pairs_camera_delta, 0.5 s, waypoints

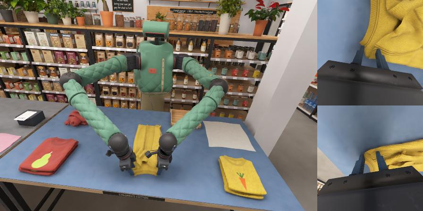R -140 342 797, 21 82 53, -5 -54 84, 33. L 1 345 808, -21 83 52, -5 -54 84, 34. Base. Camera 711, 5 -87 -49

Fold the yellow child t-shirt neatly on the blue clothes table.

R: position x=+0 y=-1 z=+6 rotation rx=-0.2 ry=-0.1 rz=+0.2 grip=-16 | L: position x=-1 y=-1 z=+6 rotation rx=-0.3 ry=+0.0 rz=+0.0 grip=-17 | base forward=+0 left=+0 turn_left=+0.0
